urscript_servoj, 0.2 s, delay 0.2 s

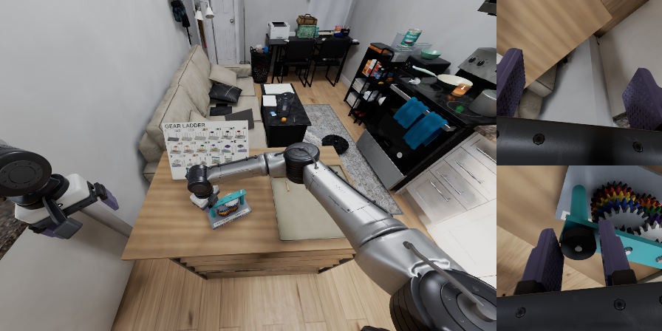R joints 74 29 -90 87 76 -81 -138, 560 -128 135, 0 0 -100, 29 -96 0, 36. L joints 96 29 -86 85 95 -97 56, 585 137 376, 0 0 -100, 0 100 0, 94. Torso joints 465. Base. Head -40 50. Camera 219 -49 750, 49 -41 -77, -64 -77 0
servoj([1.2863, 0.5036, -1.5772, 1.5143, 1.3292, -1.4135, -2.4038]) # right
rq_move(158) # right
servoj([1.6838, 0.5043, -1.5029, 1.4785, 1.6590, -1.7016, 0.9841]) # left
rq_move(0) # left
set_torso([0.465])
set_base([0.000, 0.000, 0.0000])
set_head([-0.6971, 0.8725])

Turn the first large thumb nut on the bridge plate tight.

servoj([1.2980, 0.5026, -1.5973, 1.5151, 1.3400, -1.4005, -2.4636]) # right
rq_move(255) # right
servoj([1.6832, 0.5048, -1.5032, 1.4798, 1.6587, -1.7010, 0.9846]) # left
set_head([-0.6957, 0.8724])
